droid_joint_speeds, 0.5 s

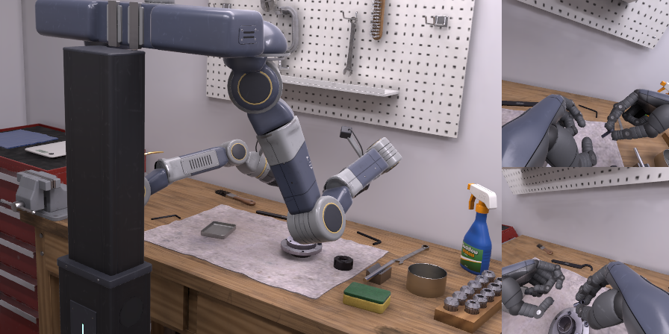R joints 54 29 -51 85 68 -74 -2, 507 -154 181, -18 65 -73, 97 25 -2, 2, tips 14 37 124, 23 53 126, 7 54 126, -10 42 59, -22 41 54. L joints 89 -16 -109 93 5 -38 42, 496 -101 170, 20 -78 -59, -97 -24 -1, 8, tips 17 -31 106, 18 -64 107, 7 -44 74, -10 -40 66, -21 -39 59. Torso joints 789. Base. Camera -932 -956 677, 78 57 -26, 60 -80 4

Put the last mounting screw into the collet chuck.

[0.00, 0.03, 0.02, 0.01, 0.02, -0.03, 0.01, 1.00, 0.000, 0.000, 0.000, 0.000, 0.000, 0.000, -0.002, -0.002, -0.002, 0.000, 0.000, 0.002, 0.000, 0.000, 0.000, -0.01, 0.01, 0.01, 0.02, 0.01, -0.02, 0.01, 0.91, 0.000, 0.000, 0.000, 0.000, 0.000, 0.000, 0.000, 0.000, 0.000, 0.000, 0.000, 0.000, 0.000, 0.000, 0.000, 0.000, 0.000, 0.000, 0.000]
